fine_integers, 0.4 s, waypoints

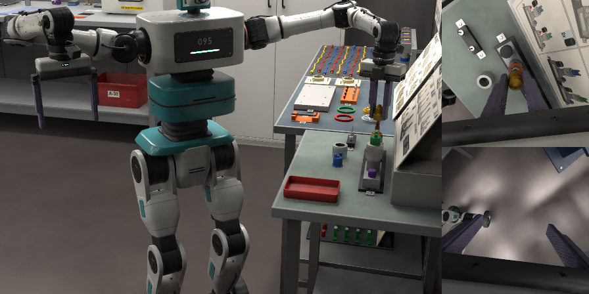R 342 -487 246, 0 0 -100, 0 -100 0, 128. L 481 436 155, 0 0 -100, 89 45 0, 29. Base. Camera 1883 -815 771, -83 42 -37, 45 89 -1
34175,-48680,24574,-31414,7,1,12800,48124,43586,15482,16488,26714,12,2890,0,0,0

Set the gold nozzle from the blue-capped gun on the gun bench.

34163,-48685,24579,-31413,6,-2,12800,42633,40919,17383,16574,26697,-1,0,24,3,5
